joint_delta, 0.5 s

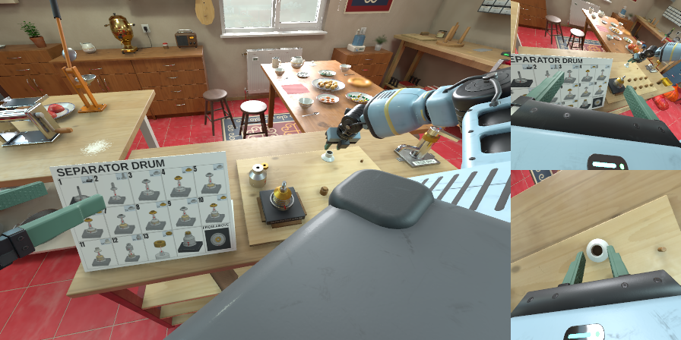R joints -34 104 13 76 -91 33 42, 447 -716 83, 36 -29 -89, -62 -78 0, 41. L joints 87 52 -55 138 65 -51 -141, 415 55 376, 49 -79 -38, -82 -57 12, 110. Torso joints 477. Base. Head -38 44. Camera 129 -51 582, 57 -44 -69, -62 -79 0

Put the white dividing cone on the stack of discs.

R447517514483521467502500 B500500500
